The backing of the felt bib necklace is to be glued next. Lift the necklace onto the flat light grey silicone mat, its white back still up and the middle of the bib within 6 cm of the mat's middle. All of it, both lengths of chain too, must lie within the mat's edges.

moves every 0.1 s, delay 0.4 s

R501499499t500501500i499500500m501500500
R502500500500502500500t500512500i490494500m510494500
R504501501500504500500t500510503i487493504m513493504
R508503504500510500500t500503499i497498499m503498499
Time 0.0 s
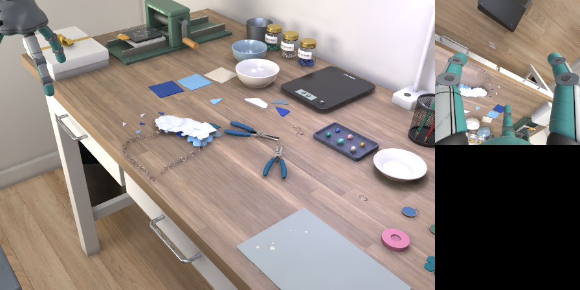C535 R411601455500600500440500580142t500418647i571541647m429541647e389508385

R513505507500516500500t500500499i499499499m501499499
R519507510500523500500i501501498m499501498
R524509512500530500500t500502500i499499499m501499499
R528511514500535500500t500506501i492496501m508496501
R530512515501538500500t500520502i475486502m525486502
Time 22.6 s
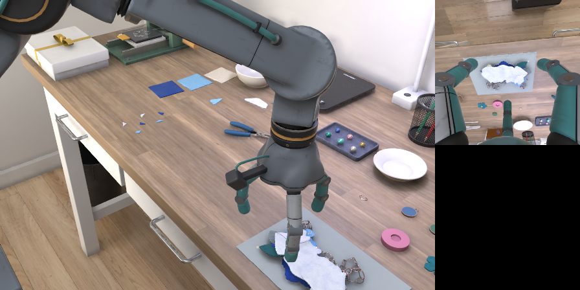C535 R525623378500600500496500600113t500436646i555532647m444532647e451533373

hold
hold
hold
hold
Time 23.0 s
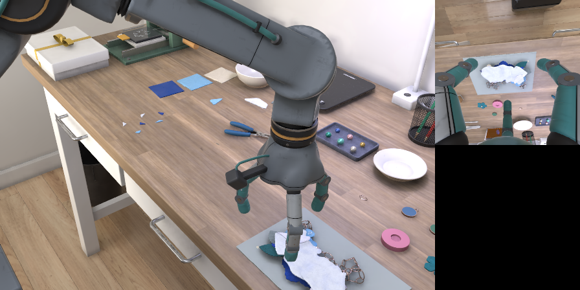C535 R525623378500600500496500600113t500436646i555532647m444532647e451533373

hold
hold
hold
hold
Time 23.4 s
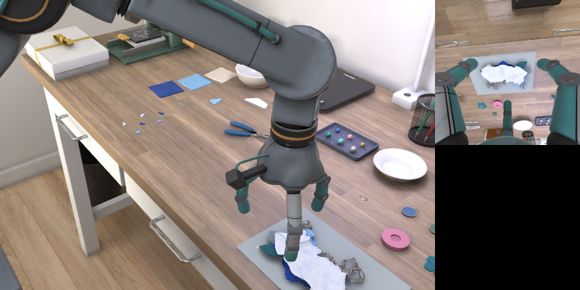C535 R525623378500600500496500600113t500436646i555532647m444532647e451533373

hold
hold
hold
hold
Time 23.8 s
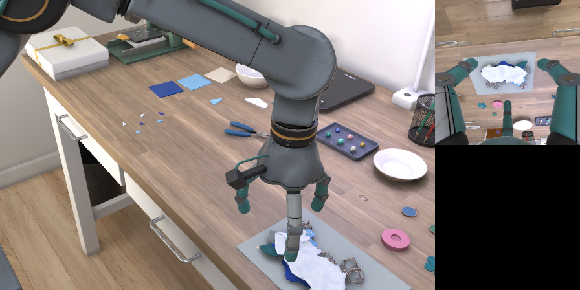C535 R525623378500600500496500600113t500436646i555532647m444532647e451533373

hold
hold
hold
hold
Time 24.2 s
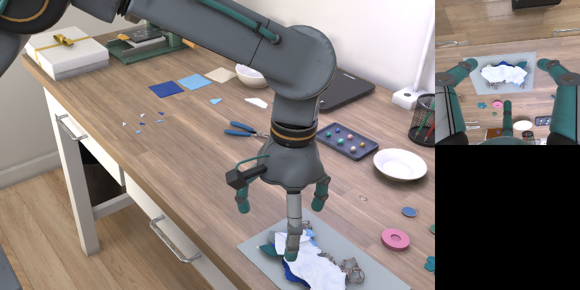C535 R525623378500600500496500600113t500436646i555532647m444532647e451533373

done
